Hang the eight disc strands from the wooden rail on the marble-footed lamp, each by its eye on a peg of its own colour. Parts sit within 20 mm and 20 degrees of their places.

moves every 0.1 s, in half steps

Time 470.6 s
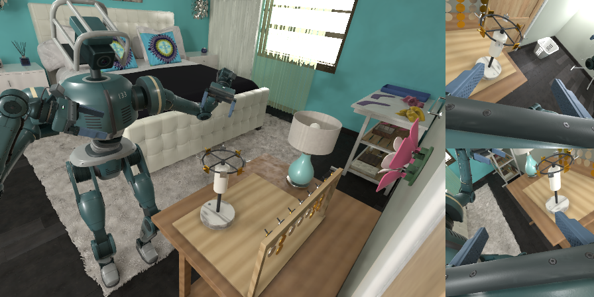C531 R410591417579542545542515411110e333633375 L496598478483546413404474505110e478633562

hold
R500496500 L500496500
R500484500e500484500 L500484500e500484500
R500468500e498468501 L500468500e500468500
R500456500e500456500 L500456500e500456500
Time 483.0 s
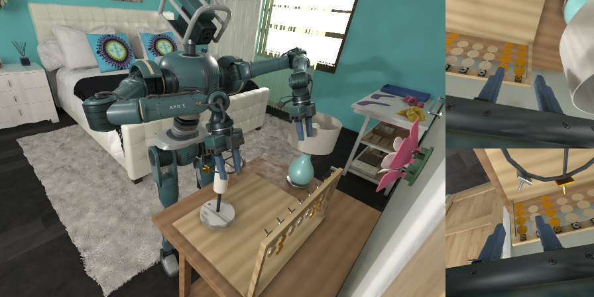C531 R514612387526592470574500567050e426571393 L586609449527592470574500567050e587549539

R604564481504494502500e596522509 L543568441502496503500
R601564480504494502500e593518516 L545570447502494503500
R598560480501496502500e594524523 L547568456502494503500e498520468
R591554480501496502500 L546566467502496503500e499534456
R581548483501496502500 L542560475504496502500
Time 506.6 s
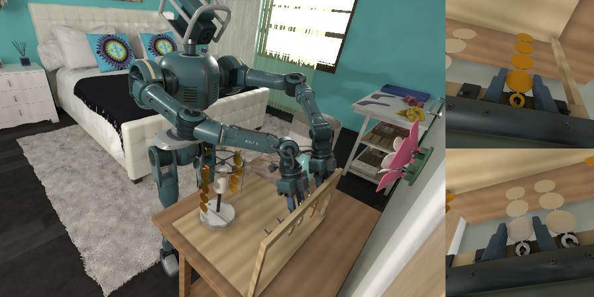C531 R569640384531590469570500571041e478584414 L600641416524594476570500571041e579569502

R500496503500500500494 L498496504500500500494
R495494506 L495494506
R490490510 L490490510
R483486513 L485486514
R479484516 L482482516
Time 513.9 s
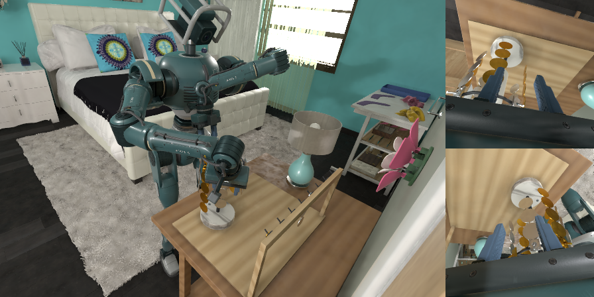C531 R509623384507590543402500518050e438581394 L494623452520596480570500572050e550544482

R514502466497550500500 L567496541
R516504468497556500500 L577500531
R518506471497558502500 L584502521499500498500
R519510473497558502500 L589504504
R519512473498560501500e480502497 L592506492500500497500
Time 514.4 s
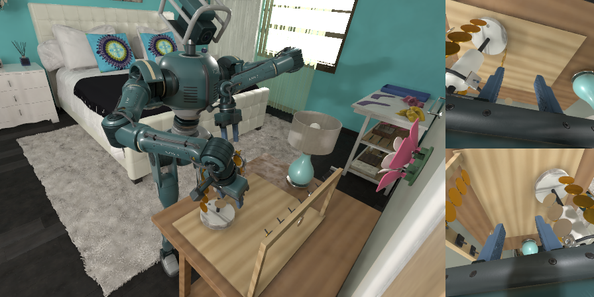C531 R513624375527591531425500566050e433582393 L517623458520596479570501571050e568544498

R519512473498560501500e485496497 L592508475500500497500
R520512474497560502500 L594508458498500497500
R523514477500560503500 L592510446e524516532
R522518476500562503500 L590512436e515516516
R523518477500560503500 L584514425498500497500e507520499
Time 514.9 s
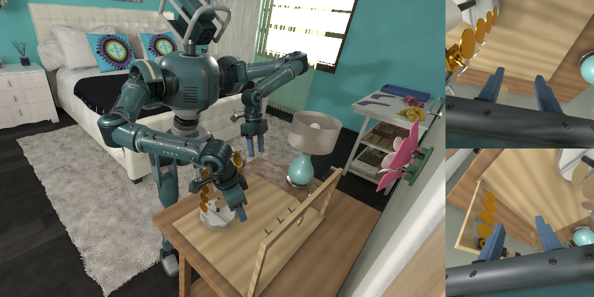C531 R519628368537592510473500596050e430582393 L541626444522595478570500571050e577548508

R523516477500560503500 L582516419e502526486
R524516479500560503500 L578518415e497528477
R523514480500560503500 L572518414499500498500
R522516483500560503500 L567520413498500497500
R521514481500560503500 L560522414
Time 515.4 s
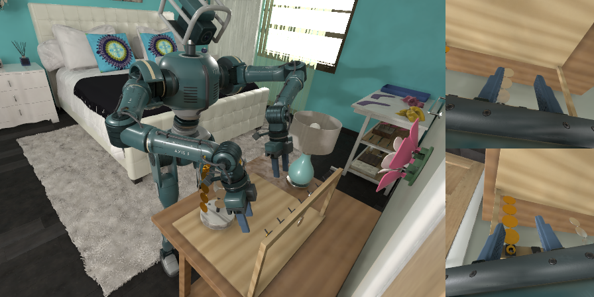C531 R525633363535593489530500596050e435582393 L562631420523595477570500571050e576557501

R519512483501558504500 L552522420
R521510484501554502500 L545520427e471532452
R519510485501544502500 L535518438e470528458
R516508485501536502500 L528514448496500498500e473528462
R516506488500524500500 L515510463e479518473
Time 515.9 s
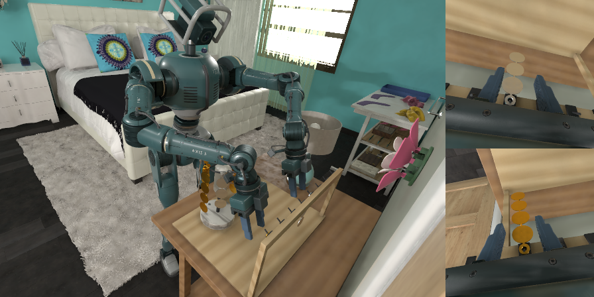C531 R530635358526594477567500575050e445582395 L573636403524594476570500571050e569566489

R511502491500514500500 L507506477
R505500496500508500500
R502500499500502500500 L500500497
hold
L500500500
R502502499 L502502499
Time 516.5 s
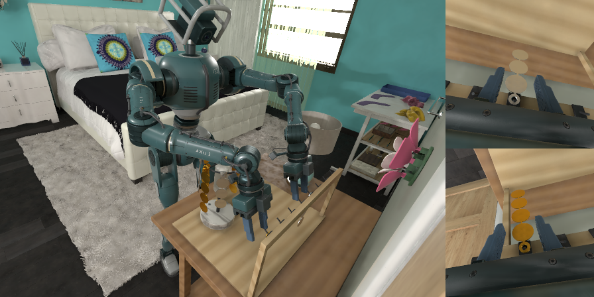C531 R531636357524594476570500572050e448581396 L573637401524594476570501571050e567568487

R508508491 L510508490
R518516484 L517514479
R521516481 L520518477
R518514484 L519514483
R513510487 L511510489
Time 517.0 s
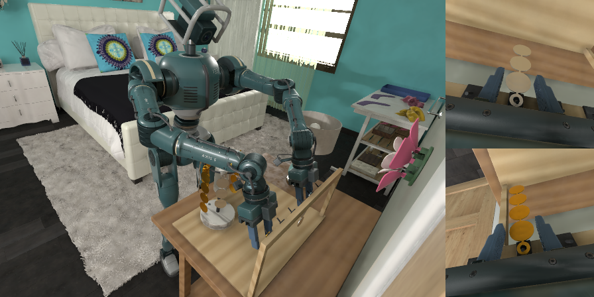C531 R535639353524594476570500572050e454583399 L577640396524594476570500571050e563573484

R508506491 L507506492
hold
hold
R502500499499500498487 L503500500502500499487
L503500500
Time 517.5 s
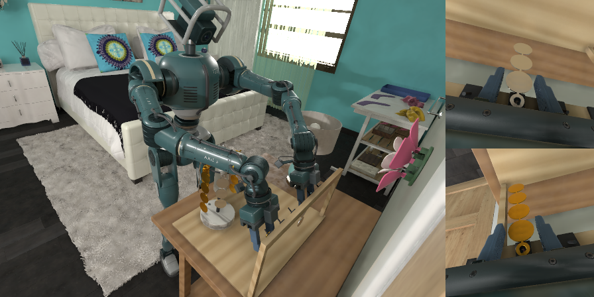C531 R536640353524594476570500572049e456584400 L578640396524594476570500571047e562574482

L500500500500500500500
hold
hold
R498498501500500500494 L498498501500500500494
R495494504 L494494505
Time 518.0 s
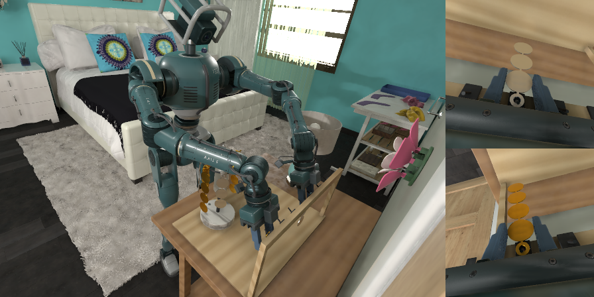C531 R536640353525594476570500572041e456584399 L578640396524594476570500571041e562574483

R490488510 L490490510
R484486515 L485486514
R479484519e468484484 L481484517
R479484519e472488486 L481484517
R487490513e484496492 L487490513
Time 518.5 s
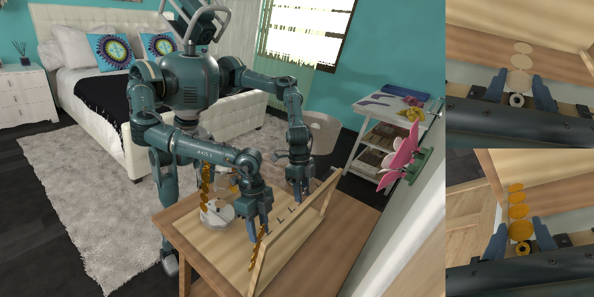C531 R532636356525594476570500571041e448581396 L574637400525594476570500571041e566569486

Re496500498
hold
hold
R498498507500494500500 L493496508
R493496513500488500500 L488492514500502500500
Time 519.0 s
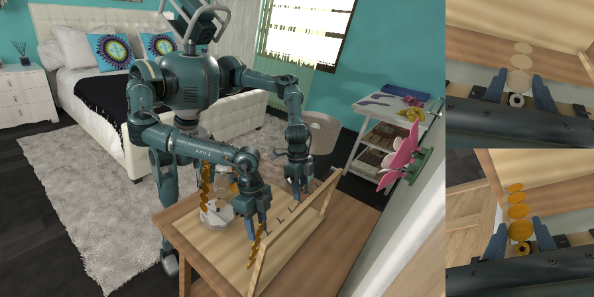C531 R531636358525594477569500573041e447581396 L573636401524594476570500571041e567568487

R491496517500478500500 L487490523500504500500
R492496522500466500500 L482490529500506500500e518476524
R492496522500454500500 L477488536500508500500
R491494525500444500500 L472486539500508500500
R494492525500440500500 L470484543501510502500
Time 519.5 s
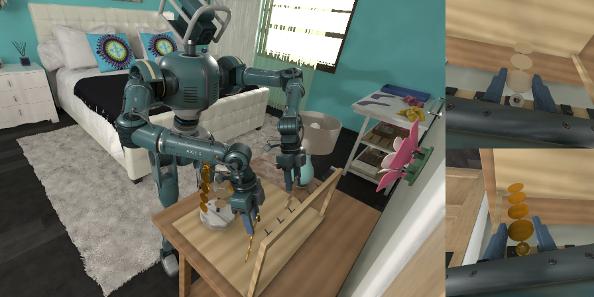C531 R529634363532594486539500592041e440582394 L568633409523594474574500567041e572562494

R495494526501440502500e492500499 L467484548501512502500
R496494528502440499500e496498498 L464486551500514500500
R496492528500440500500e500500500 L462486552500516500500
R496490528500440500500e506498501 L456486554500516500500
R500490530500440500500 L454486555500516500500
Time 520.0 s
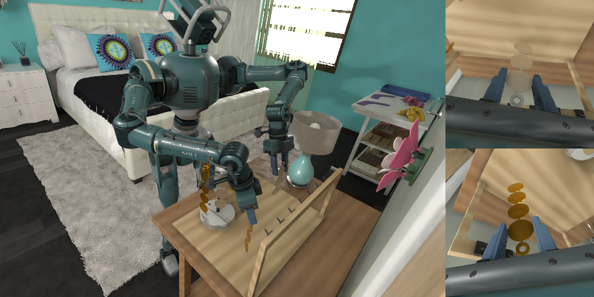C531 R528632371533594506482500598041e440582394 L557629424519594471583500556041e578556505

R499490528500440500500 L454488555501518502500e511478534
R499492528500440500500 L452488555501520502500
R500492530499440498500 L449490555502520499500
R500490530499440498500 L448490553502520499500
R502490529500440500500 L447490549500520500500
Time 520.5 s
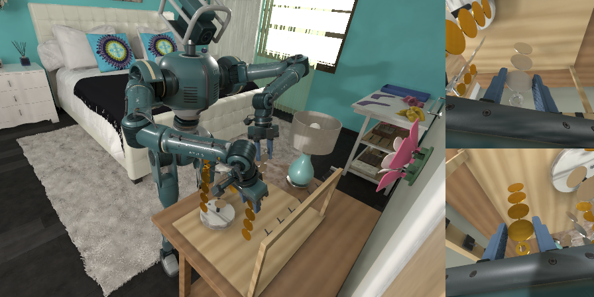C531 R528630379525594523432500573041e445582396 L544626439514594469592500540041e581552513

R502490529500440500500 L444492546500520500500
R502490529500440500500 L445494540501518502500e498488504
R501490527500440500500 L444494536501518502500e494484499
R502490529500438500500 L443496531500520500500e490486490
R501492527500440500500 L444496526500518500500
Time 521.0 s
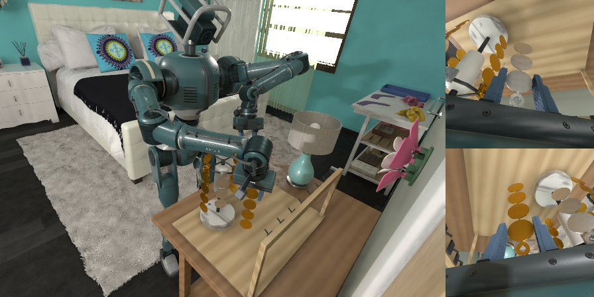C531 R529627387508594533403500523041e456580399 L529624451508594467597500522041e580549514

R501492527500440500500 L443496518500516500500
R501494524500440500500 L446498512500516500500
R500494523499440498500e535486516 L446500506500514500500
R500494523499440498500e529482515 L451502502501514502500
R500494523500440500500 L456502499501512502500
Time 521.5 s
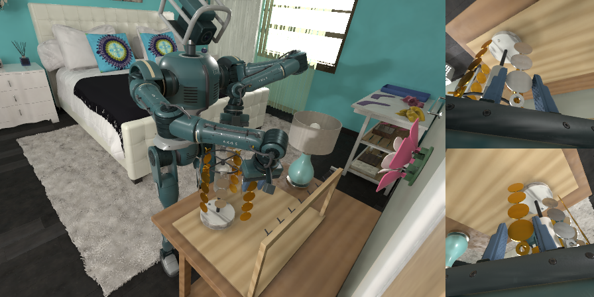C531 R529625394488594532406500467041e466577404 L514624454503594466600500508041e576547506

R499494521500442500500 L461502492498510501500
R497496520500450500500 L467504490498508501500
R495496516502462499500 L474506490500506500500
R497498512502474499500 L483504491500504500500
R496498508500484500500 L491504492
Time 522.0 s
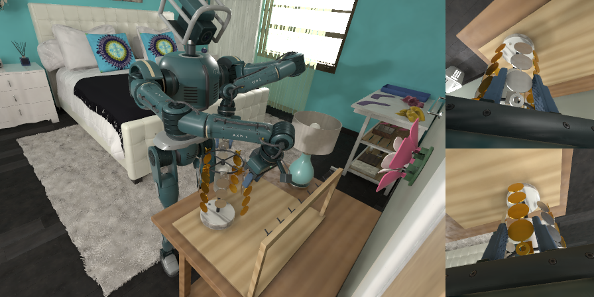C531 R528624399477594525428500431041e469576406 L506625452500594466600500501041e571548499

R499500506500492500500 L496502495
hold
R500500500
hold
R497500502 L500500497
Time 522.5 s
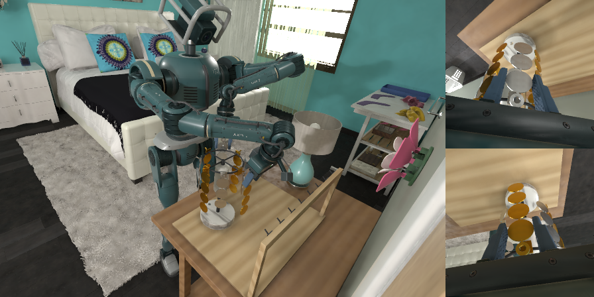C531 R528624399476594524430500429041e469576406 L506625451500594466600500501041e571548498

R486508511 L500508487
R475516520 L499514476
R475516520e467506480 L499514473
R481512517e476500486 L500514477
R487512515e487494490 L501512482
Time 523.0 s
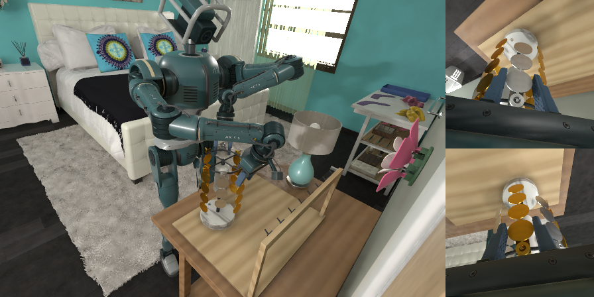C531 R523628404476594524430500429041e462578402 L506629445500594466600500501041e569551495

R488512514501500502500e490496493 L501510484
R492504506 L500506490
hold
L500500500
hold
R500500500500500500510 L500500500500498500510
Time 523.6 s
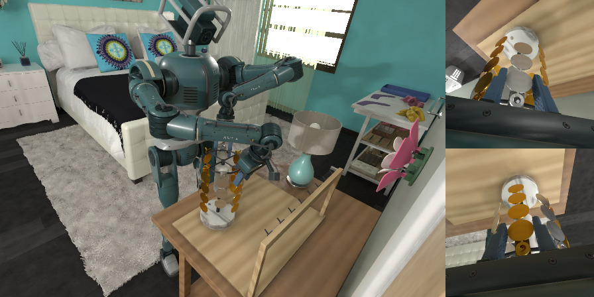C531 R522629405475594524430500429041e461577401 L506630443500594466600500501041e569552494

R500500500500500500509 L500500500500498500509
hold
hold
hold
R503498498 L501498504
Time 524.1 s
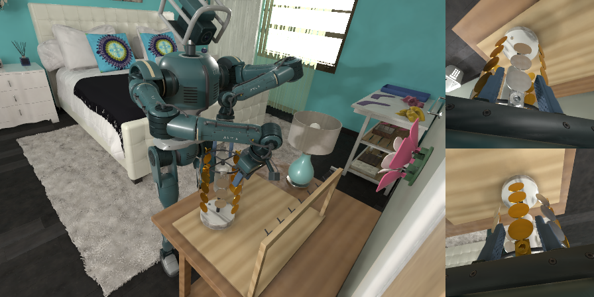C531 R522629405475594524430500429050e461577401 L506630443500594466600500502050e569552494

R508496494 L500494510
R513490487 L499490516
R517486482 L500486523e501482512
R521482479 L499482531
R526476478 L498476537
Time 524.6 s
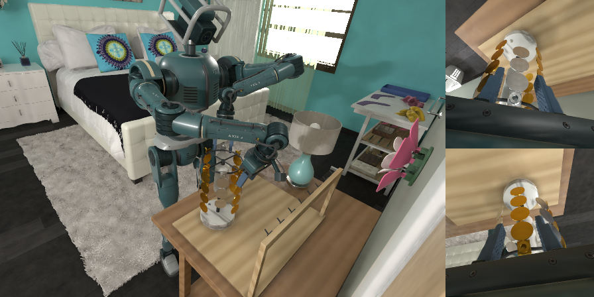C531 R525626401475594525430500429050e466576404 L506627449500594466600500502050e570549497

R521462481 L500468536
R513448487 L499458531
R505440494 L498452527
R502436499 L497450522
R498438504e501460504 L501452517
